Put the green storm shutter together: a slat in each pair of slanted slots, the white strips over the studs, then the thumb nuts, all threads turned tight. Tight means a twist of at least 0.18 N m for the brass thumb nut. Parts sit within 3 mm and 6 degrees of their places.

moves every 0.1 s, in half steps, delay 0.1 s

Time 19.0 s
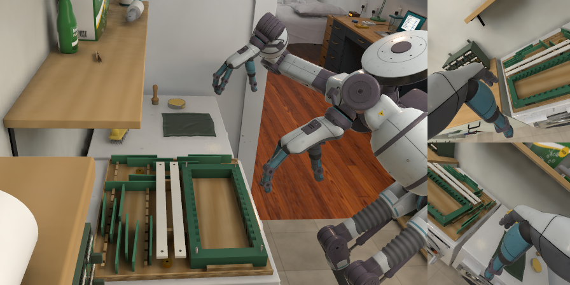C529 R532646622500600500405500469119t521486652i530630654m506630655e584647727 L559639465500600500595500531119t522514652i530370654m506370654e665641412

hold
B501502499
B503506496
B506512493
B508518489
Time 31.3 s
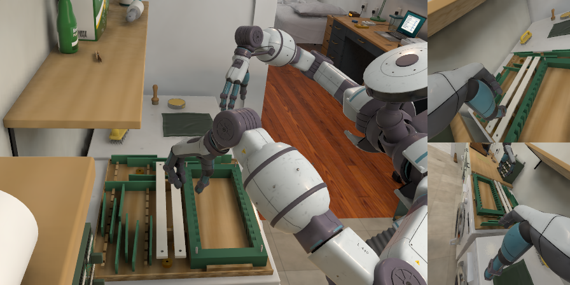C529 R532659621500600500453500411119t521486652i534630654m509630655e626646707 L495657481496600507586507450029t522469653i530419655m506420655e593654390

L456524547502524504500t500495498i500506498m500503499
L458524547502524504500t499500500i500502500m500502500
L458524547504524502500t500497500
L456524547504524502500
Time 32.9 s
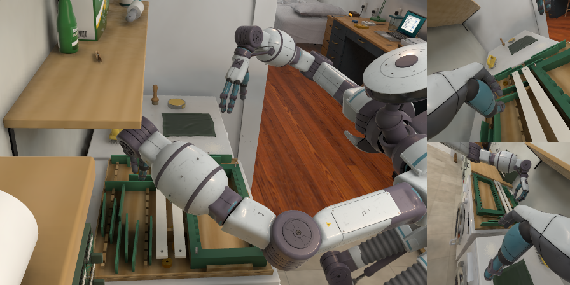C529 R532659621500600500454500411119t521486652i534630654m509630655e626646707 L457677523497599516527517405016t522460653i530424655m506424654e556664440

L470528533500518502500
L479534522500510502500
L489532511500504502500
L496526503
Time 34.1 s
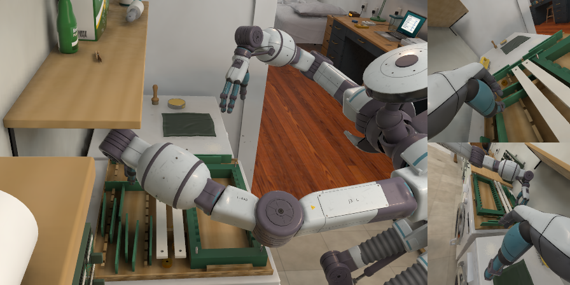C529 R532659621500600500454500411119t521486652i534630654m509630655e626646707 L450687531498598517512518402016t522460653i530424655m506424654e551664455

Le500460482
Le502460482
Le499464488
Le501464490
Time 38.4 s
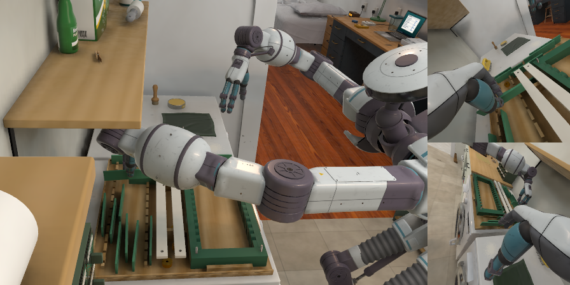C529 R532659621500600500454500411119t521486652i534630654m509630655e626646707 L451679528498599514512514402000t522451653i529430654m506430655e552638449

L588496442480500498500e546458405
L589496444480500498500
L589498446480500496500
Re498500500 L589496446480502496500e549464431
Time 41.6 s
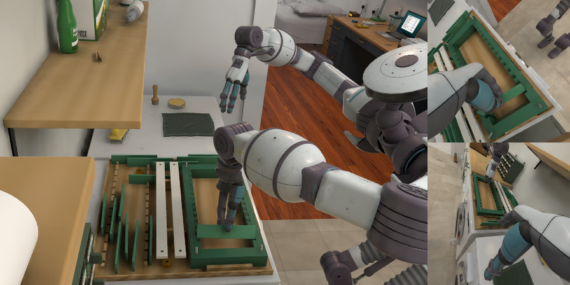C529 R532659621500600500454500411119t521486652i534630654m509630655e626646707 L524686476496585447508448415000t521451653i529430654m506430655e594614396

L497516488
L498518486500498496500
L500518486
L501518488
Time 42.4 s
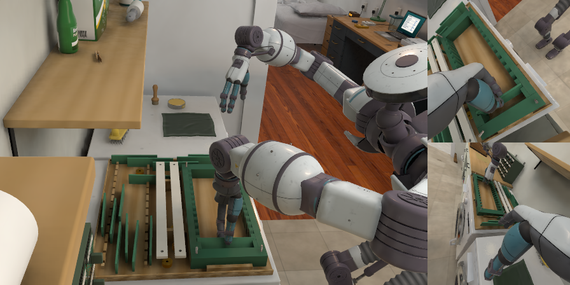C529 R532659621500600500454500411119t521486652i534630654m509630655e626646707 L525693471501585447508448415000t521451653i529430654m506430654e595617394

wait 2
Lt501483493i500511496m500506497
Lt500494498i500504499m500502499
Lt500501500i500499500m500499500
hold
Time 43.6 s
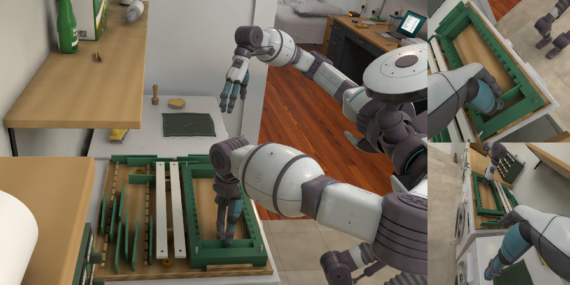C529 R532659621500600500454500411119t521486652i534630654m509630655e626646707 L525693471501585447508448415009t521455653i529426655m506426655e595617394

L500496502t500502500
L499480512
L496458520502500500500
L489440525508500503500
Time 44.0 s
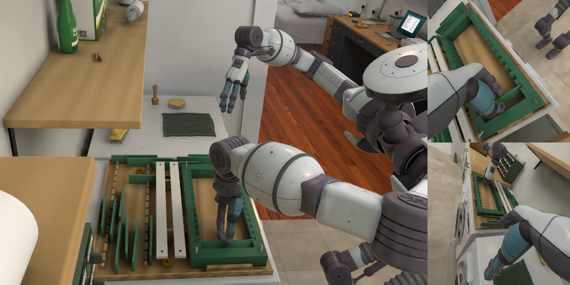C529 R532659621500600500454500411119t521486652i534630654m509630655e626646707 L524692472501585448508448415016t521461653i530423655m506424655e595617394

L479436528515502506500e501482506
L456458543517502506500e484490516
L440486563519502506500e460506531
L431502574519502506500e449514540
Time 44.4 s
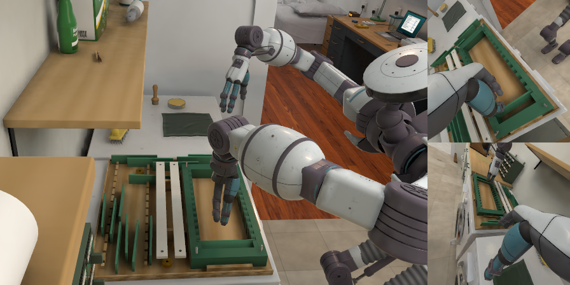C529 R532658621500600500454500411119t521486652i534630654m509630655e626646707 L519680479497590456509456411016t521460653i530424655m506424655e593613396

L427504574517502506500e449516542
L429502574517502506500e451518542
L433502574519504508500e453520543
L431502574519504508500e457522541
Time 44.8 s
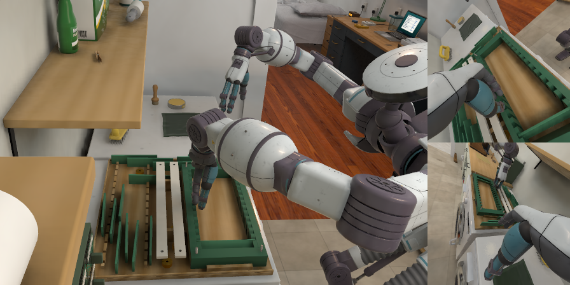C529 R532659621500600500454500411119t521486652i534630654m509630655e626646707 L504680496493595468509469405016t521460653i530424655m506424655e582617406

L429504574519502508500e456526543
L429504574519502508500e456530545
L431506574519502508500e456530549
L431504574519502508500e458530551
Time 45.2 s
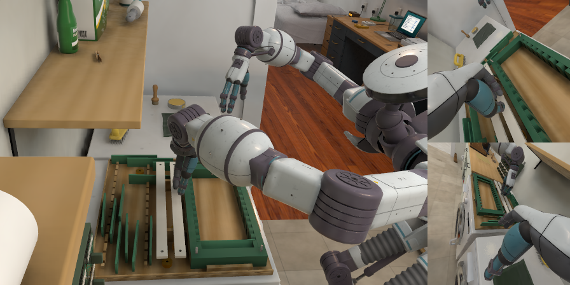C529 R532659621500600500454500411119t521486652i534630654m509630655e626646707 L488680512488598482508483402016t521460653i530424655m506424655e572622416

L431504572519502508500e457532555
L429504574519502508500e459538557
L431506572519502508500e461542558
L435510569519502508500e465542556
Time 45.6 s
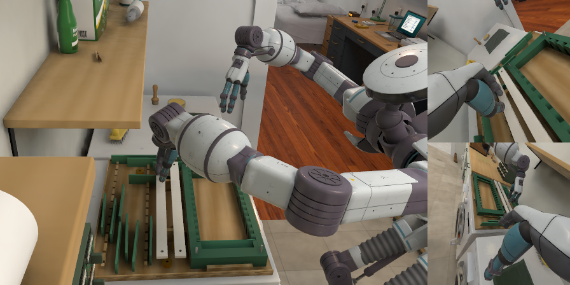C529 R532659621500600500454500411119t521486652i534630654m509630655e626646707 L473681529483599496507497400016t521460653i530424655m506424655e562629429

L444522560517502508500e470540551
L463532538e482534532
L482538516e492528513
L495526505
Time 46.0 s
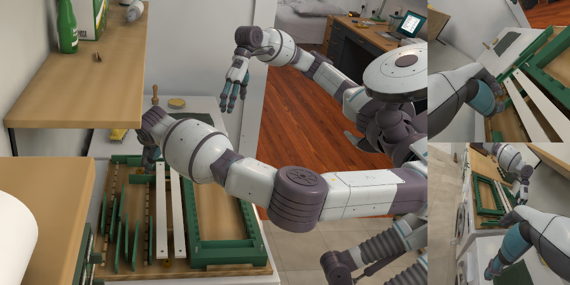C529 R532659621500600500454500411119t521486652i534630654m509630655e626646707 L461685542480598507506508401016t521460653i530424655m506424655e556637440

L500510500
hold
hold
hold
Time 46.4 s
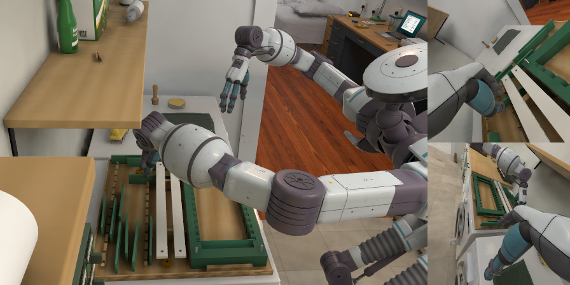C529 R532659621500600500454500411119t521486652i534630654m509630655e626646707 L461688542479597507506509401016t521460653i530424655m506424655e555639440

hold
L500508502
L500518502
L500528502
L500530500
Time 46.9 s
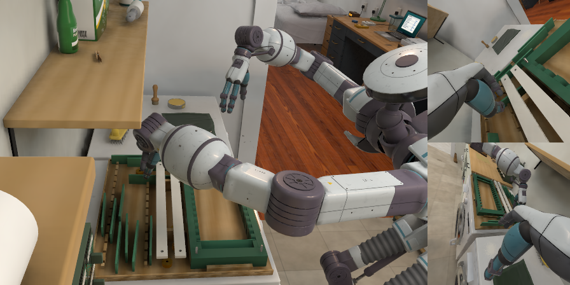C529 R532659621500600500454500411119t521486652i534630654m509630655e626646707 L461690543479597507506508401016t521460653i530424655m506424655e555640440

L500520500
hold
hold
Lt500499500i500501500m500502500
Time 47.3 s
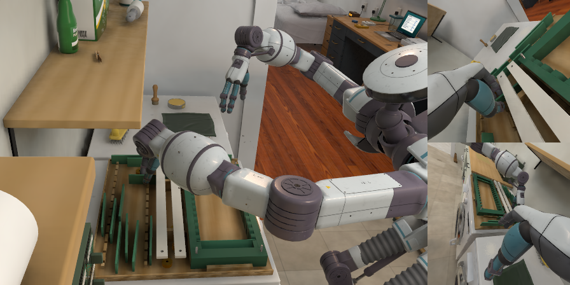C529 R532659621500600500454500411119t521486652i534630654m509630655e626646707 L461694543479597507506509401016t521460653i530424655m506424655e555643440

Lt500496500i500505500m500505500
Lm500505500
Lt500496500i500505500m500505500
Lt500496500i500505500m500505500
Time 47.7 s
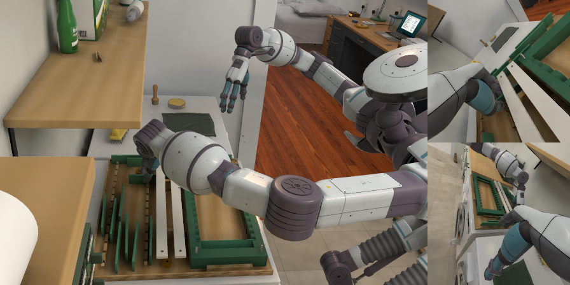C529 R532659621500600500454500411119t521486652i534630654m509630655e626646707 L461694543479597507506509401008t521457653i530428655m506428655e555643440

Li500505500m500505500
Lt500496500i500505500m500505500
Lt500497499i500503499m500502499
Lt502487495i500508496m500504497
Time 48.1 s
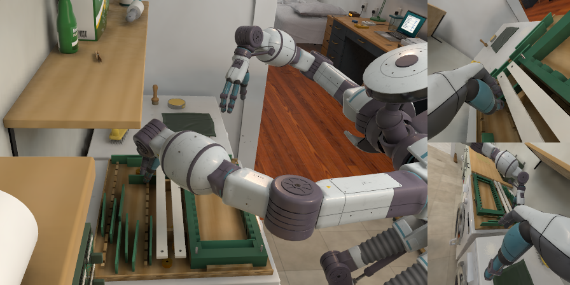C529 R532659621500600500454500411119t521486652i534630654m509630655e626646707 L461694543479597507506509401003t521456654i530432655m506432656e555643440

Lt503478492i499513494m501507496
Lt503476491i499514494m501508496
Li499515494
L498500500
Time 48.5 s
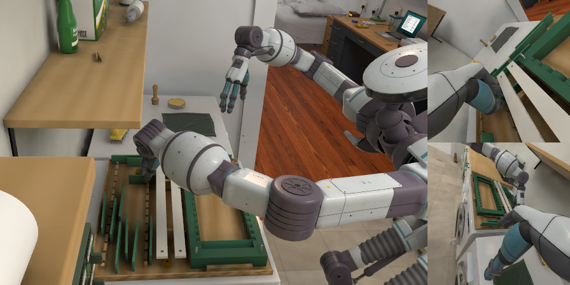C529 R532659621500600500454500411119t521486652i534630654m509630655e626646707 L461694543479597507506509401000t522453653i530433654m506433654e555643440

L482500498
L464500498e491504527
L452502498e485502542
L448500498e487506545
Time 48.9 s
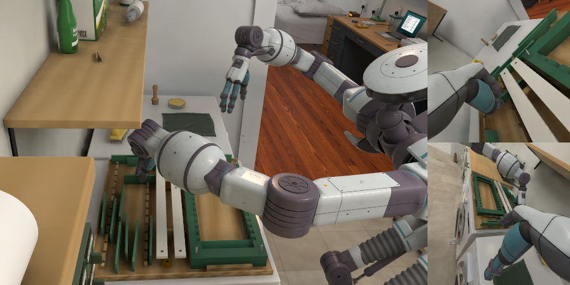C529 R532659621500600500454500411119t521486652i534630654m509630655e626646707 L455694542479597507506509401000t522453653i530433654m506433654e554643443

L448498498e484508552
L450500498e483508556
L450498496e488504551
L456506497t497478491e488506547
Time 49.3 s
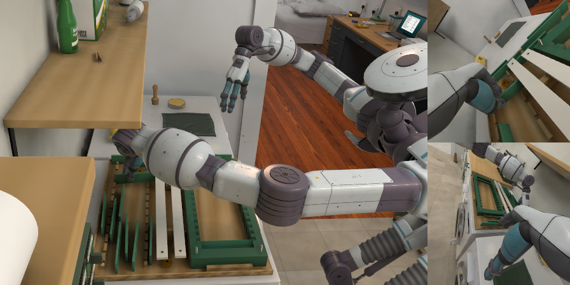C529 R533658621500600500454500411119t521486652i534630654m509630655e626646707 L445693542479598508505509401000t526453653i530433654m506433654e550645454

L470508496
L482504496
L488482497
L489456495
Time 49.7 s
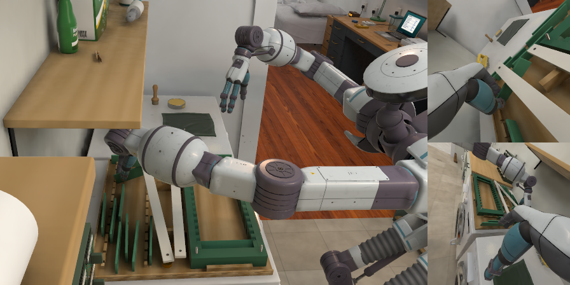C529 R532659621500600500454500411119t521486652i534630654m509630655e626646707 L441692542479598507505509401000t525453652i530432654m506433654e549645461

L495430491t496479491
L512420483496500502500e506448483
L545442465490500501500e520448436
L573474448484498500500e532458399
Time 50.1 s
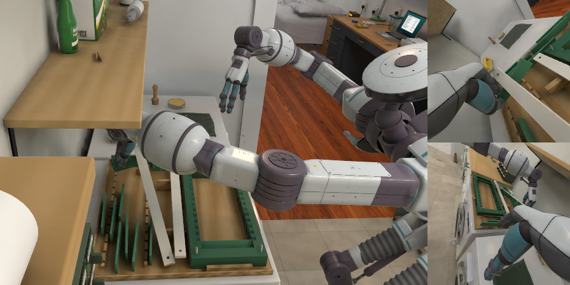C529 R532659621500600500454500411119t521486652i534630654m509630655e626646707 L442678539478598505506506400000t524453652i530432654m506433654e549638460

L584494440484498498500e537462396
L584496440484498498500e542460404
L585498444484498498500e543462415
L587498444484500496500e546464423
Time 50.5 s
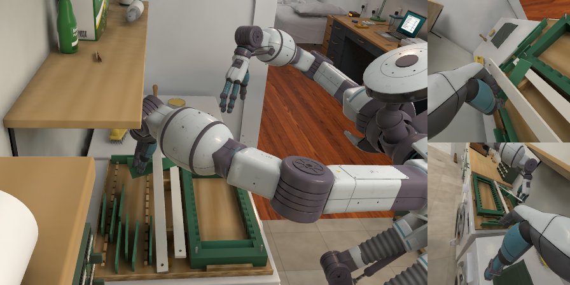C529 R532659621500600500454500411119t521486652i534630654m509630655e626646707 L460677525478597492508494400000t524453652i530432654m506433654e557629439

L585496444484500496500t496479492
R500500500 L586500442482498496500
L584496442482498498500e550466438
L586496442482500498500e549466444
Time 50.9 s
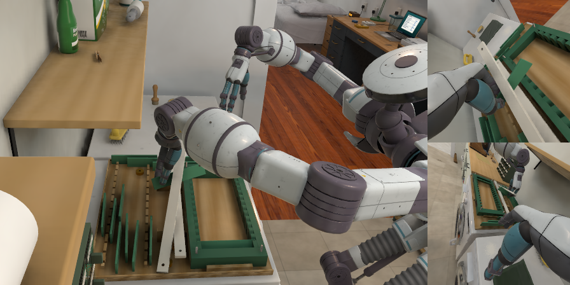C529 R532659621500600500454500411119t521486652i534630654m509630655e626647707 L478676513479596480509481402000t524453652i530432654m506433654e568621422

L586498442484500496500e551470446
L585500444484498496500t495478492e550474450
L583498444482498496500e552474452
L584496442482498498500e554474454
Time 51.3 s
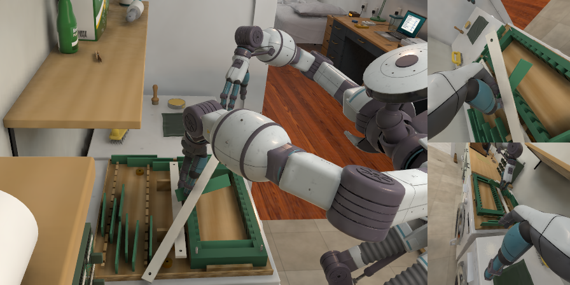C529 R532659621500600500454500411119t521486652i534630654m509630655e626646707 L497676500480593468509470405000t523453653i530432654m506433654e579615410

L584500442482498498500
L579504447482498496500
L560518457484498496500
L536532468486498496500e515516480
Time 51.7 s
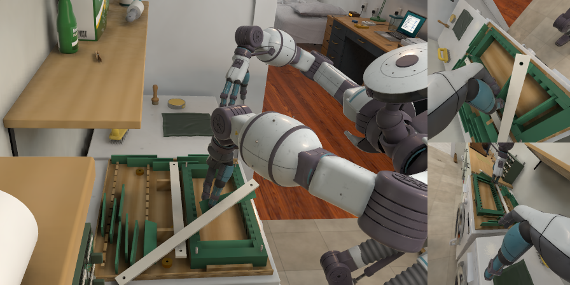C529 R532659621500600500454500411119t521486652i534630654m509630655e626646707 L514676487481588456510458410000t523453653i530432654m506433654e591611400

L517540480488498497500e497532488
L503540488492500499500
L498524496496500500500t495479491
hold
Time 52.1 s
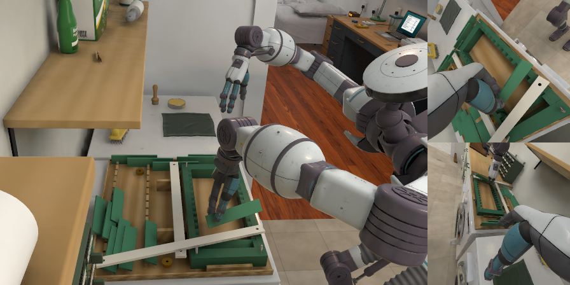C529 R532659621500600500454500411119t521486652i534630654m509630655e626646707 L517684483482585450510451413000t523453653i530432654m506433654e592616397

hold
L500500500
hold
hold
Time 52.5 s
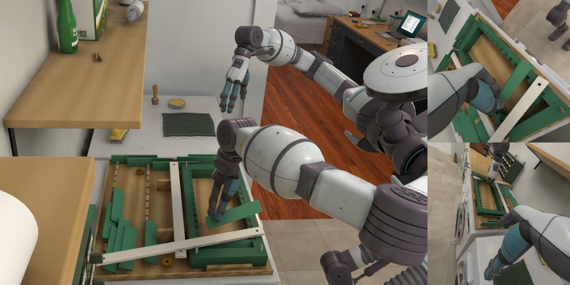C529 R532659621500600500454500411119t521486652i534630654m509630655e626646707 L517684483482585450510451413000t522453653i530432654m506433654e591616397

hold
hold
L500494504500502502500
L495492505497506506500
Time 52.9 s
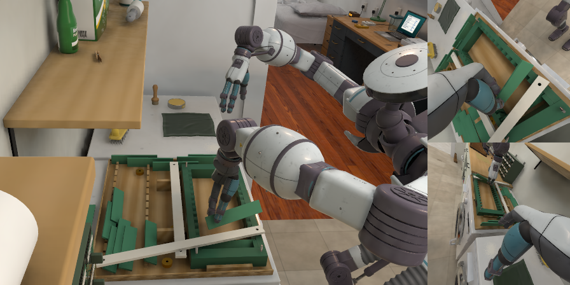C529 R532659621500600500454500411119t521486652i534630654m509630655e626646707 L517684483482585450510451413000t522453653i530433654m506433654e591616397

L490498503496512514500
L486506496496518520500
L485510492495520524500
L485510492495520524500
